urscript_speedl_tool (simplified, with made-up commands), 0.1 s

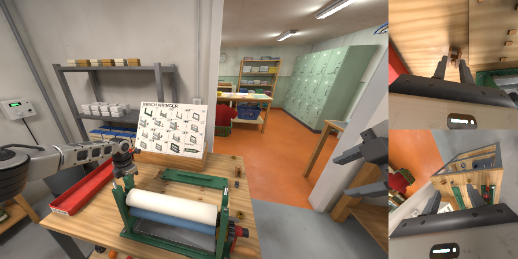R 334 208 214, -1 88 48, -29 46 -84, 62. L -297 480 435, 0 100 -1, 84 0 -55, 29. Base. Head -1 25. Camera 536, 0 42 91, 100 0 0

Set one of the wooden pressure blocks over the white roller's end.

right: speedl(in_tool([0.000, 0.000, 0.000, 0.00, 0.00, 0.00]), a=5)
right: rq_move(112)
left: speedl(in_tool([0.000, 0.000, 0.000, 0.00, 0.00, 0.00]), a=5)
left: rq_move(254)
set_base([0.000, 0.000, 0.00])
set_head([0.00, 0.00])
